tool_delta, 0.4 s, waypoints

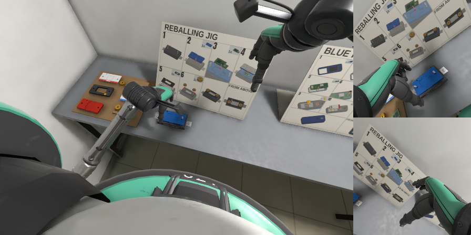R 198 270 297, 0 100 0, 25 0 97, 96, tips 15 -12 123, 21 106 124, 4 106 125, -13 107 122, -28 104 102. L -45 485 320, -1 100 0, -36 0 -93, 63, tips 15 7 124, 15 -98 126, 6 -44 75, -10 -40 66, -21 -39 59. Base. Camera 567, -1 87 50, 100 1 0

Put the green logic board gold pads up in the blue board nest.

R501500500 L466511498499500567472t501480486i501520483m500500500r500500500l500500500
